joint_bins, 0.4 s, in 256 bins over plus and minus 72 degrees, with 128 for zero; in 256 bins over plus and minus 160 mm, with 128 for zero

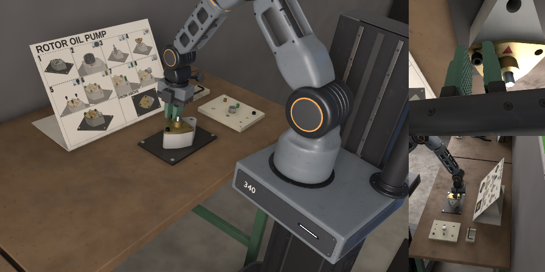R joints 84 37 110 1 33 79, 103 -431 81, 1 -1 -100, -28 96 -1, 16. Torso joints 591. Base. Camera 832 405 737, -61 -58 -55, -74 66 11

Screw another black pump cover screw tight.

128 128 127 127 129 44 43 128 128 128 128
